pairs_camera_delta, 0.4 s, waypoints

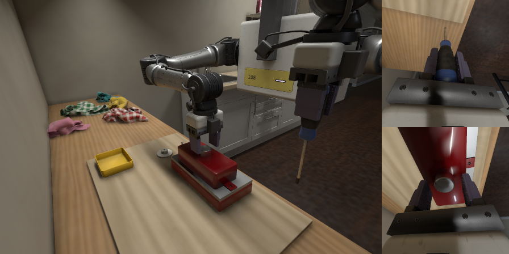R 43 53 585, 3 92 40, 82 -25 51, 58. L 209 -32 332, 3 92 40, 82 -25 51, 29. Base. Camera 427, -3 -92 -40

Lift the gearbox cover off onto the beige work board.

R: position x=+0 y=+16 z=+5 rotation rx=-0.3 ry=+0.0 rz=+0.1 | L: position x=+0 y=+0 z=+0 grip=-28 | base forward=+0 left=+0 turn_left=+0.0
